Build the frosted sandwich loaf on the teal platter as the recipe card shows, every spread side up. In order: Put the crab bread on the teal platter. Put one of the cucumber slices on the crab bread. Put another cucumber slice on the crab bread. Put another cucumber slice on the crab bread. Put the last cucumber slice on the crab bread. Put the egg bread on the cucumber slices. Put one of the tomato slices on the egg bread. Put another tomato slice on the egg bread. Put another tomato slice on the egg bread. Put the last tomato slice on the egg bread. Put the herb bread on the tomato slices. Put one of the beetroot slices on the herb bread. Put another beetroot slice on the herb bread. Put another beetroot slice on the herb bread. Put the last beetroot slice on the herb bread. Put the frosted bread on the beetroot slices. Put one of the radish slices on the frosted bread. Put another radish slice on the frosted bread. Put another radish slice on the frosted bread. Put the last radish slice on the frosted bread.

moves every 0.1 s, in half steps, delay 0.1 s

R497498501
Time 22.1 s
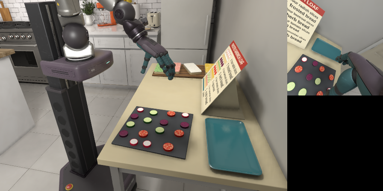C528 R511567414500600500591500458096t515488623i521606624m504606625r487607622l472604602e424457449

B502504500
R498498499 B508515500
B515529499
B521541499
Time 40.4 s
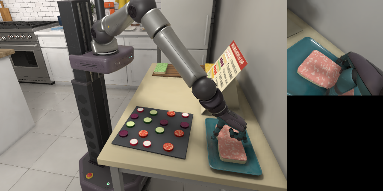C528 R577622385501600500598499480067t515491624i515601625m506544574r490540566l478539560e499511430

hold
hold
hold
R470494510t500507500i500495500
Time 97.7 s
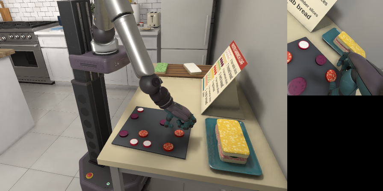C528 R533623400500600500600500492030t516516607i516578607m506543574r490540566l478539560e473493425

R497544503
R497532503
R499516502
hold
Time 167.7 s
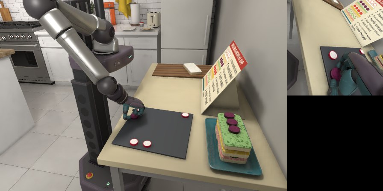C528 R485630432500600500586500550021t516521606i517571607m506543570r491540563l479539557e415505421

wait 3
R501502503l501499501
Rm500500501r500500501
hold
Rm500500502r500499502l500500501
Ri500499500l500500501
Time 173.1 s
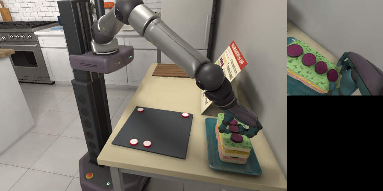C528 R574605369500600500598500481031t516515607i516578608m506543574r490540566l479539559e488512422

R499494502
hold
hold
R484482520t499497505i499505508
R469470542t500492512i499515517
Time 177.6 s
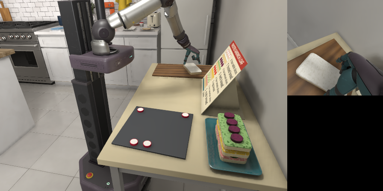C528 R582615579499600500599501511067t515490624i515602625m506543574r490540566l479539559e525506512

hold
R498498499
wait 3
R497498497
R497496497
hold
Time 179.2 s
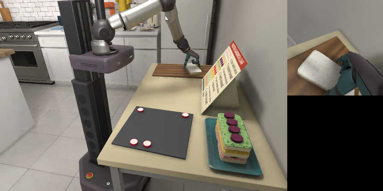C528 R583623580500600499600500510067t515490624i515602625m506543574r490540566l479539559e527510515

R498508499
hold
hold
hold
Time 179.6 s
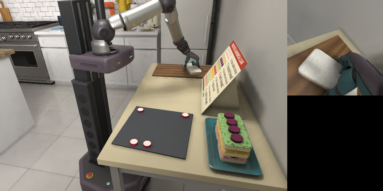C528 R583625580500600500599500510067t515490624i515602625m506543574r490540566l479539559e527512516

Rt500508501i500494501
Rt501514499i500488500
Rt500513497
Rt500510493i500495498
Ri500496495
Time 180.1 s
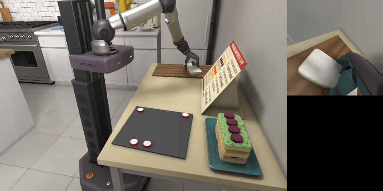C528 R583625580500600500599500510050t515502623i515591626m506543574r490540566l479539559e527512516

Rt500504498i500495496
Rt500502501m500500499r500500499l500500499
Rt500502500i500497498
Rm500500498r500500498
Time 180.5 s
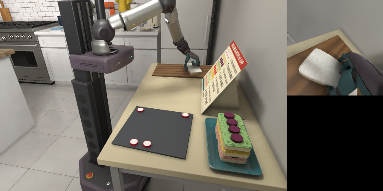C528 R583625580500600500599500510043t515508619i515587621m506543574r490540566l479539559e527512516

hold
hold
R496480499l501500499
R496460499
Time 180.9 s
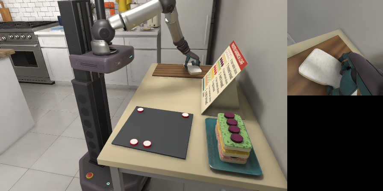C528 R583625580500600499599500510041t516509618i515586620m506543572r490540564l478539558e527512516

R498434499
R495418496
R489404479
R476402455
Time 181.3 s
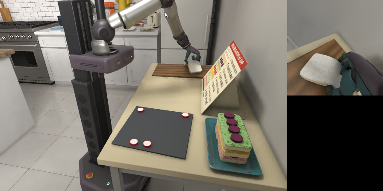C528 R582613579500600500599500510041t515509618i515586620m506543572r490540564l479539558e525506513

R461420423500502500500
R448446399500504500500
R441470384
R442480377499504502500e457440428
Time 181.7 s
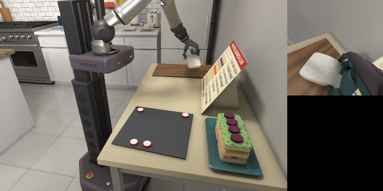C528 R576600565501600500600500509041t515509618i515586620m506543572r490540564l479539558e519491503

R440486377499504502500e454446429
R442486377500506500500
R442486376500506500500
R445486374500506500500
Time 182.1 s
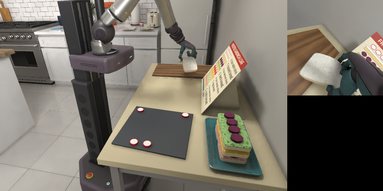C528 R567598546500600500600500506041t515509618i515586620m506543572r490540564l479539558e510480490

R447488375499506502500
R449488374499506502500e437462440
R452488373499506502500
R453486371500506500500
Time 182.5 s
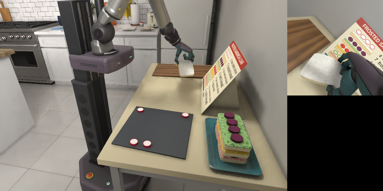C528 R556595520500600500600500502041t515509618i515586620m506543572r490540564l479539558e498472479

R454486372500506500500
R457486370500508500500
R461486370e428482447
R465486367500508500500e427488445
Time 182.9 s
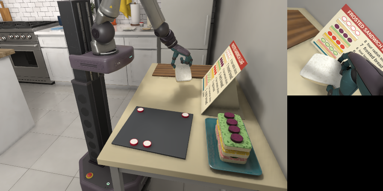C528 R548593497500600500600500498041t515509618i515586620m506543572r490540564l479539558e485466469

R469486367500508500500e428492447
R473486368500508500500e430496452
R477486367500506500500e434500454
R484486366500506500500e441504458
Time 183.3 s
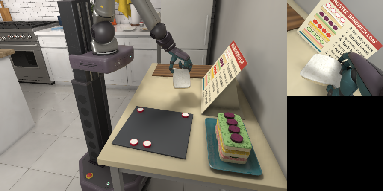C528 R543591473500600500600500493041t515509618i515586620m506543572r490540564l479539558e472464459

R490486364499506502500e450508462
R496486364497508501500e461510466
R505486367498508499500e477512470
R513486368e491516473
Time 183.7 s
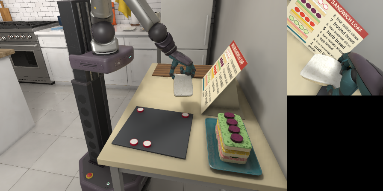C528 R542589451499600500599501490041t515509618i515586620m506543572r490540564l479539558e462466452

R522486369500506500500
R532486371500506500500
R543486375500506500500
R554488379498506499500
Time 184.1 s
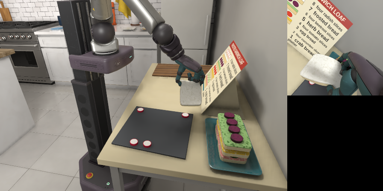C528 R547586424500600500599500486041t515509618i515586620m506543572r490540564l479539558e462469447

R567492386498506499500
R577496392498506499500
R585500400
R589504405498504499500
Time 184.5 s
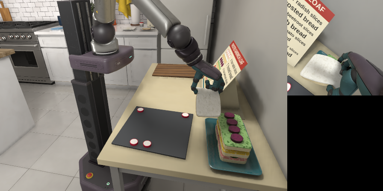C528 R559585403499600500598501482041t515509618i515586620m506543572r490540564l479539558e472476441

R586514413498504499500
R578524425
R555544446
R532560467499502497500
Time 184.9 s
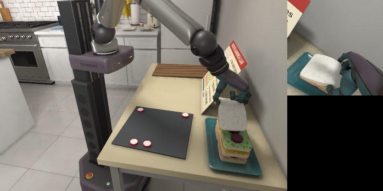C528 R574589388499600500598501480041t515509618i515586620m506543572r490540564l479539558e485488436

R513566488
R503562497
R500548500
R497538501
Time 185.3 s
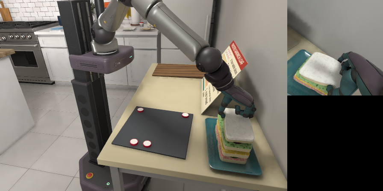C528 R577601385500600500598500480041t515509618i515586620m506543572r490540564l479539558e490498431

R499520502
hold
R499500502
hold
hold
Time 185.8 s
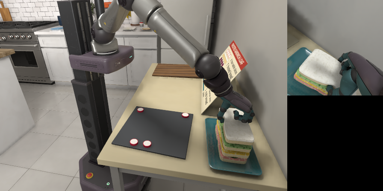C528 R577604385500600500598500480041t515509618i515586620m506543572r490540564l479539558e491502429

hold
hold
R499498504
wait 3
R497500501
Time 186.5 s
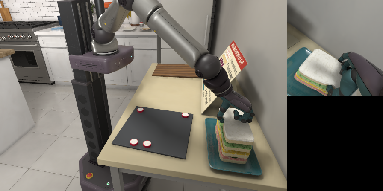C528 R577605385500600500598500480041t515509618i515586620m506543572r490540564l479539558e491501429

Rt500496503i499503503
Rt502488506i500511505m500500502r500500501l500500501
R499500502t498486505i500515504r500500502l500500502
Rt498488502i501509502
Rt500494500i500505500
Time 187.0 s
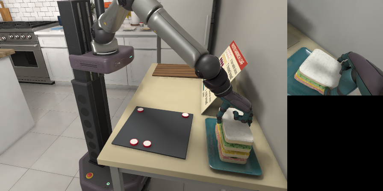C528 R577605385500600500598500480058t516497624i515598625m506543573r490540565l479539559e491502429

Rt501497500
R497496501
R497490501
R497478501
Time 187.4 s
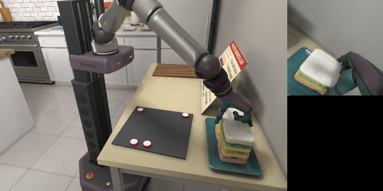C528 R577605385500600500598500480067t515491624i515602625m506543574r490540566l479539560e491502429

R497460501
R499448502
R499458502
hold
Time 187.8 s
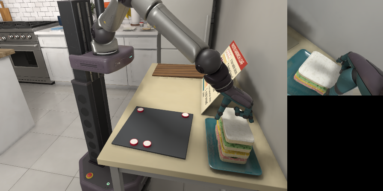C528 R577599385500600500598500480067t515491624i515602625m506543574r490540566l479539560e490498431

hold
hold
R484492520500502500500t500507500i500494500
R469486544500506500500t500513500i500488500
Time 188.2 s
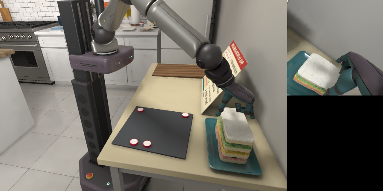C528 R577597385500600500598500480067t515491624i515602625m506543574r490540566l479539560e490497432

R450484571500514500500t500512499i500488498
R437488587500518500500t500509494i500489489
R429494597500524500500t500511487i501488483
R426498600502526501500t500510484i501490486
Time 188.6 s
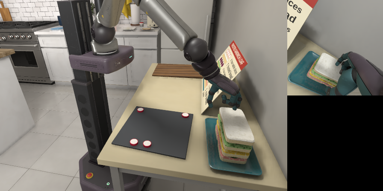C528 R569594398500600500596500471042t515507621i515584619m506543574r490540566l479539560e485487437

R428506601502528501500t500504491i501497493
R429516597501528503500t500501497i500501500
R436542589499528502500t500505498i500496499m500500499r500500499l500500499
R445566578499528502500t500503497i500499499m500500501r500500501l501500500e524504511
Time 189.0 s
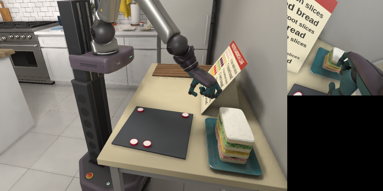C528 R556596416500600500589500455032t516514609i516578609m506543574r490540566l479539560e481475448

R453588563500526500500t500505500i501495498m500500499r500500499l500500499e533532480
R459594551500524500500t501500499i500501500m500500501r500500501l500500501e537548465
R467586543500520500500e538554463
R474574535500514500500t500499499
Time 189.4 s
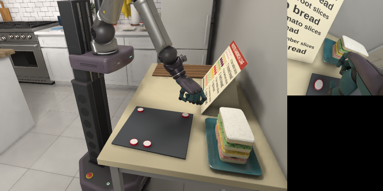C528 R548612427500600500581500441026t516518607i516575607m506543574r490540566l479539559e486479447

R479556526500510500500
R487542518
R492524510
hold
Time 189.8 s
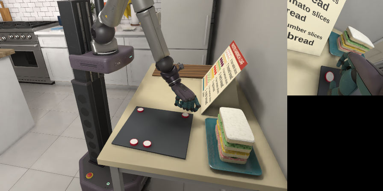C528 R545621431500600500577500436027t516518607i516576608m506543574r490540566l479539560e491487441

hold
hold
R497520501
R497540501
R497546501
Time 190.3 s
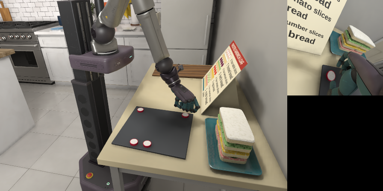C528 R545623432500600500577500436027t516518607i516576608m506543574r490540566l479539560e492489440

R500534500
hold
R497506501
hold
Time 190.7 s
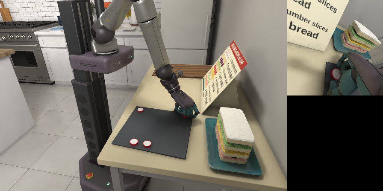C528 R545630432500600500577500436027t516518607i516576608m506543574r490540566l479539560e494495436

hold
hold
Rt501506499i501495500
hold
Rt501504500i501495500
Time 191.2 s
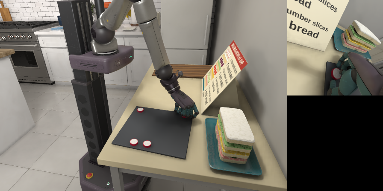C528 R545630432500600500577500436023t516521606i517574608m506543574r490540566l479539560e494496436

Ri500496500
hold
Rt500498500i499500500
Rt499500499i500497499m500500498r500500498l500500499
Rt500500499m500500497r500500497l500500497
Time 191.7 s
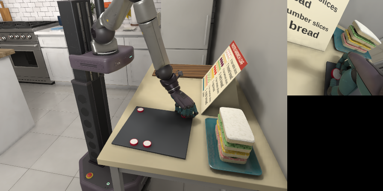C528 R545630432500600500577500436018t517523607i517569608m506543574r490540566l479539560e494496436

Rm500500497r500500497l501500497
Rt500501500i500498500m500500497r500500497
Rr500501498l500501498
hold
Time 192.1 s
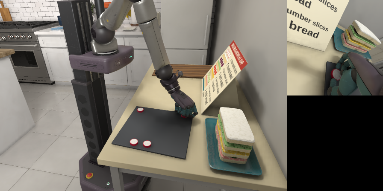C528 R545630432500600500577500436017t517523606i517567607m506543571r490540563l479539557e494496436

Rt500502500i500498500
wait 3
R501474498l501499501
R504448495m500500501r500500501
R513414488500494500500m500500502
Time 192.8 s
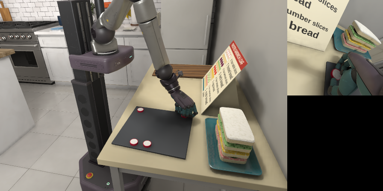C528 R545629432500600500577500436015t517524606i517566608m506543570r490541562l478540556e494495437

R522392481500486500500r500500502l500500501
R534378472500476500500i500499500
R541376466500470500500m500500501l500500501
R550386457500466500500
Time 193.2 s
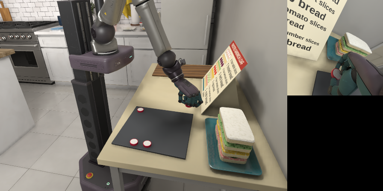C528 R549612429500600500582500442015t517525606i517566608m506543571r490541564l479539557e488480446

R561402446500464500500
R577436433500464500500l500500501
R589468422502466501500r500499501
R596496416502468501500m500500501
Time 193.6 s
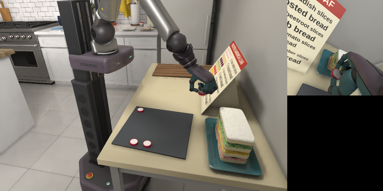C528 R560594420500600499592500462015t517525606i517566608m506543572r490541564l479539558e482474450

R595508418500472500500e546576445
R579524433499480497500e548578452
R559538452499488497500
R532544472
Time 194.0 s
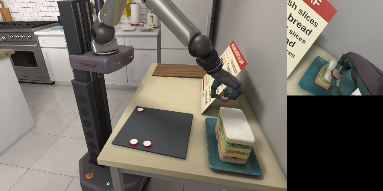C528 R575594406499600500597501477015t517525606i517566608m506543573r490540565l478539559e490486441

R513540488
R501526498
hold
hold
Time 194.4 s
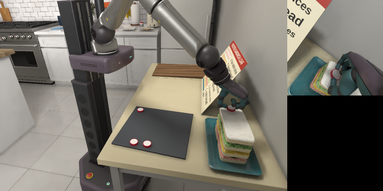C528 R581602401499600500598501481015t517525606i517566608m506543573r490540565l478539559e494494437

hold
R499500502
Rt500498500i500501500
Rt499496500i499506500m500501501r500500501
Rt499494500i499509499l501500501
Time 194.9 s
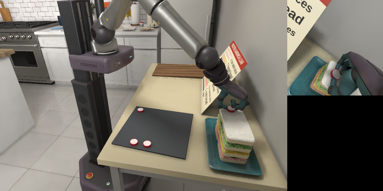C528 R581603401500600500598500481016t517524606i517566608m506543573r490540565l478539559e494494436

Rm500500501
hold
Ri500501500
R496496500t500499500i500501500
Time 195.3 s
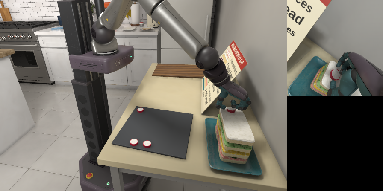C528 R581603401500600500598500481026t516518606i516575607m506543574r490540566l479539560e494494437

R484476498
R466454494500504500500
R428450486500512500500
R394464481500520500500
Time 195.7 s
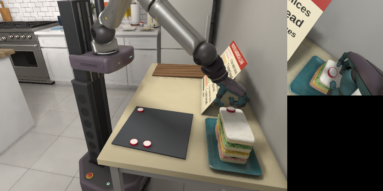C528 R577598400500600500598500479027t516517606i516576607m506543574r490540566l479539560e491491437

R372482475500530500500
R367496473500536500500
R368512476502540501500
R370526477502544501500
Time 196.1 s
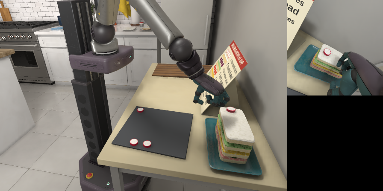C528 R555595396500600500592500461027t516517606i516576607m506543574r490540566l479539560e478481438

R374542476500546500500
R379552476500546500500
R380560478499544502500
R380562478499544502500
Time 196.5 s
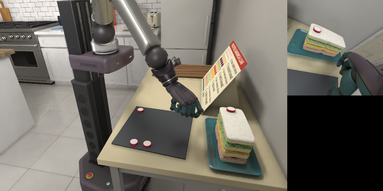C528 R535602392500600500580500440027t516517606i516576607m506543574r490540566l479539560e468479436

R380564478499542502500
R384562478500538500500e436538454
R398556483500530500500e435540456
R411550486500524500500e441538463
